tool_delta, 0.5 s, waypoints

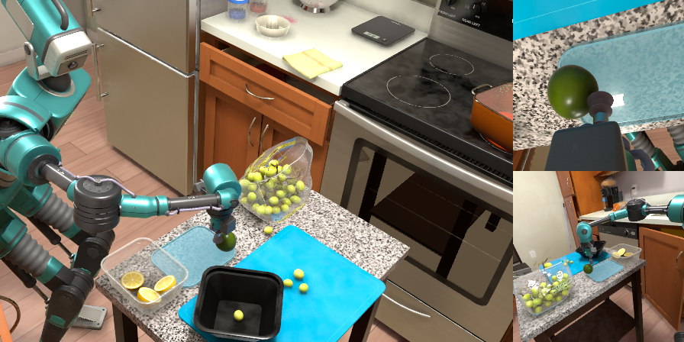R -11 1005 1006, 0 100 0, -66 0 -75, 40. Camera 1817, 5 61 79, 100 -8 0

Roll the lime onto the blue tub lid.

R499517506500500499500
